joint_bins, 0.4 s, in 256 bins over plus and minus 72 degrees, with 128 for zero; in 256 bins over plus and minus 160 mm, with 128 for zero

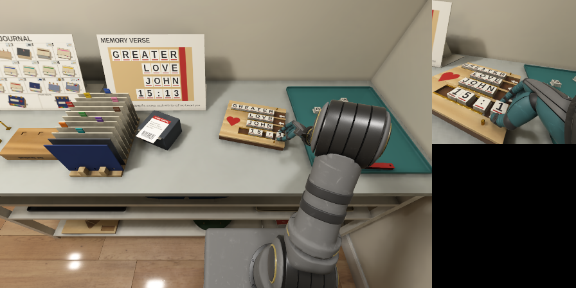R joints 9 29 -24 116 96 48 -78, 509 -87 40, 17 59 -79, 97 -26 1, 13, tips 14 20 104, 14 54 105, 6 37 53. Torso joints 449. Base. Head 0 53. Camera 14 158 633, 61 0 -79, 0 -100 0

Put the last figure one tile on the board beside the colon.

128 128 128 128 128 128 128 37 128 118 130 127 137 131 128 128 128 128 128 128 128 128 128
